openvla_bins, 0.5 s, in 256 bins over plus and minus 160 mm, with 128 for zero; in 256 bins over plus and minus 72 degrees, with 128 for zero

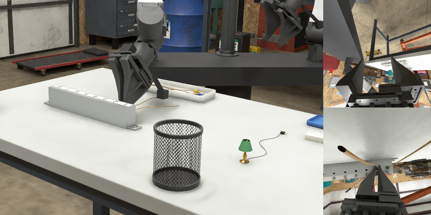R -83 0 1215, -43 73 -53, 79 2 -62, 8. L 350 -209 1657, -64 76 12, 33 41 -85, 75. Camera 389, 3 -95 -30

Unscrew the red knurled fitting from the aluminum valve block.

134 130 130 129 127 128 66 128 128 128 128 128 128 255
